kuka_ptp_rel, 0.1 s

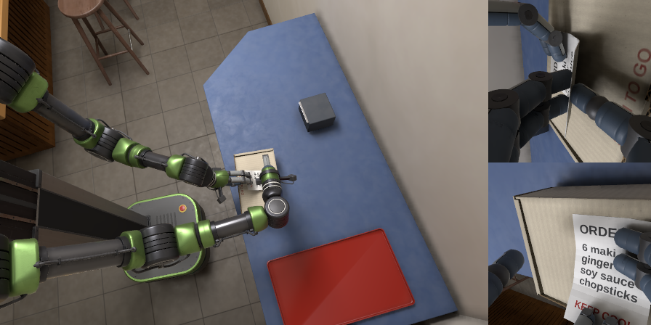R joints -6 33 52 73 -80 88, 661 22 119, 2 54 -84, -4 -84 -54, 73, tips 0 -47 145, 12 43 146, -12 44 146. L joints -31 4 97 -9 -86 28, 585 5 113, 85 -3 -53, -53 3 -85, 0, tips 0 8 145, 12 -5 147, -12 -5 146. Torso joints 749. Base. Camera 607 -314 1137, -2 35 -93, 98 -18 -9

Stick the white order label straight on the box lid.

R: PTP_REL {A1 -0.01, A2 0.20, A3 -0.43, A4 0.03, A5 0.07, A6 -0.18}
R: GRIP(75.5)
L: PTP_REL {A1 0.07, A2 0.08, A3 -0.12, A4 0.04, A5 0.02, A6 -0.06}
